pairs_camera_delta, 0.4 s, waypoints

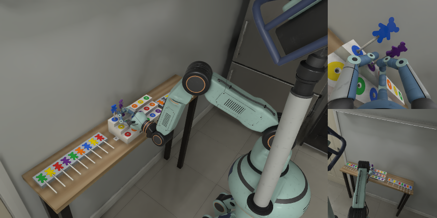R -208 6 1211, -79 -47 38, 58 -77 27, 12, tips 0 -18 147, -6 -3 134, -15 10 147. Base. Camera 908, 9 -77 -64

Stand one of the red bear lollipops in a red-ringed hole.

position x=+7 y=+3 z=-5 rotation rx=-2.0 ry=+1.3 rz=-1.9 grip=-1 thumb thumb_x=+0 thumb_y=+0 thumb_z=+0 index index_x=+0 index_y=+0 index_z=+0 middle middle_x=+0 middle_y=-1 middle_z=+0 | base forward=+0 left=+0 turn_left=+0.0
